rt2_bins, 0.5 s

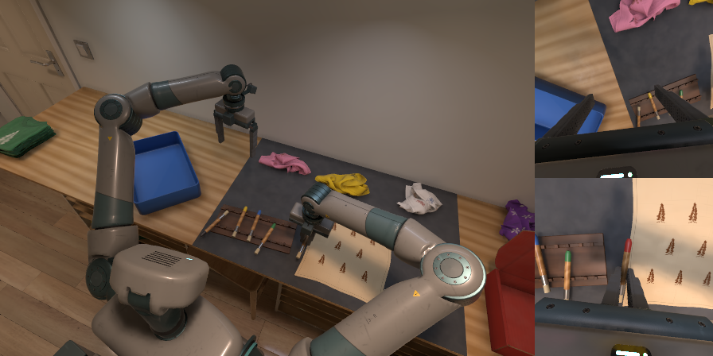R 511 -119 958, 9 3 -100, 6 -100 -2, 13. L 619 241 1127, 0 0 -100, 0 -100 0, 128. Base. Camera -1 -242 1820, 59 33 -74, 52 -85 3

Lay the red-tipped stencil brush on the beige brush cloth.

0 131 100 128 129 131 58 235 128 128 128 128 128 128 0 128 128 128
